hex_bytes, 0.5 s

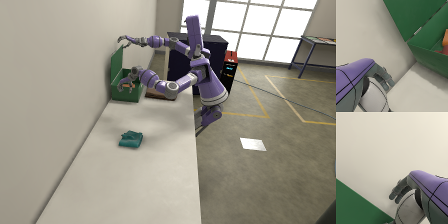R -387 582 1991, -79 56 -25, -53 -83 -17, 50, tips 15 14 124, 21 79 125, 4 79 125, -12 80 122. L -260 787 1477, 0 100 0, 94 0 -34, 55, tips 15 -12 124, 21 -82 125, 4 -82 125, -12 -82 121. Base. Camera 991, 5 54 84, 100 -9 0

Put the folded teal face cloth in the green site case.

47B6E36657F972A8937C18008008008008008008008008008008008008008008008008008006D18008008008008008008008008008008008007578C5903
